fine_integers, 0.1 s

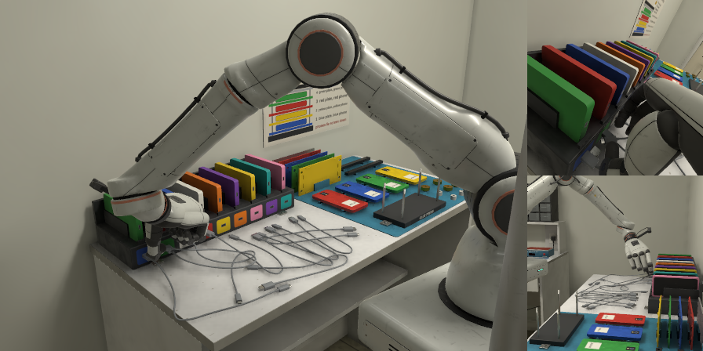R 657 316 38, 34 -2 -94, 41 -90 17, 15, tips 24 41 155, 25 93 157, 9 61 106, -14 57 94, -31 55 85. Base. Camera -317 684 572, 79 -51 -34, -55 -84 -2
65710,31573,3785,29229,6710,5100,1477,2441,4092,15466,2457,9267,15674,861,6132,10550,-1371,5721,9364,-3055,5514,8459,0,0,0

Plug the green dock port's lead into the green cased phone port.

65838,31647,3002,29232,6733,5154,1516,2445,4100,15466,2453,9235,15661,856,6152,10583,-1376,5710,9347,-2998,5525,8432,-8,1,0
